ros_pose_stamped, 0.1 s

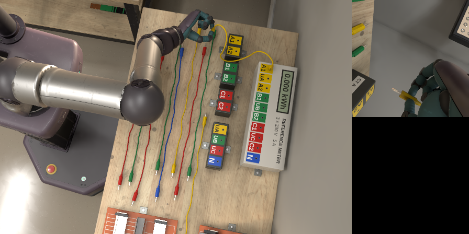R 490 370 141, 93 16 -34, -20 98 -7, 0, tips 18 36 106, 19 56 108, 7 45 63, -10 43 56, -22 41 51. Base. Camera 540 -175 1435, -7 19 -98, 96 28 -2
pose: {position: {x: 0.4896, y: 0.3699, z: 0.1410}, orientation: {x: -0.101, y: 0.812, z: 0.029, w: 0.575}}
gripper: {position: 0.0000}
thumb: {thumb_x: 0.0176, thumb_y: 0.0356, thumb_z: 0.1059}
index: {index_x: 0.0186, index_y: 0.0556, index_z: 0.1081}
middle: {middle_x: 0.0067, middle_y: 0.0450, middle_z: 0.0628}
ring: {ring_x: -0.0101, ring_y: 0.0431, ring_z: 0.0558}
little: {little_x: -0.0218, little_y: 0.0415, little_z: 0.0507}
base: {forward: 0.0000, left: 0.0000, turn_left: 0.000}

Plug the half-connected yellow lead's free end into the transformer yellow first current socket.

pose: {position: {x: 0.5271, y: 0.3837, z: 0.1524}, orientation: {x: -0.180, y: 0.752, z: 0.128, w: 0.621}}
thumb: {thumb_x: 0.0216, thumb_y: 0.0586, thumb_z: 0.0899}
index: {index_x: 0.0246, index_y: 0.0336, index_z: 0.0891}
middle: {middle_x: 0.0067, middle_y: 0.0450, middle_z: 0.0629}
ring: {ring_x: -0.0105, ring_y: 0.0427, ring_z: 0.0556}
little: {little_x: -0.0211, little_y: 0.0407, little_z: 0.0510}
base: {forward: -0.0001, left: 0.0000, turn_left: 0.000}
